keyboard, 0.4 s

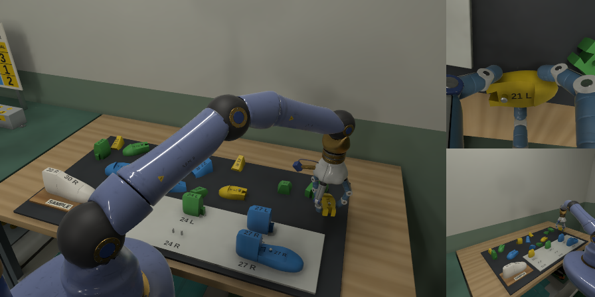R 293 663 793, 0 100 0, 63 0 78, 52, tips 0 -33 146, 28 15 147, -32 18 147. Base. Camera 731, 0 52 85, 100 0 0

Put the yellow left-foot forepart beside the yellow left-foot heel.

> x15 index -1 1 0 middle 1 0 0 B 0 42 0.0
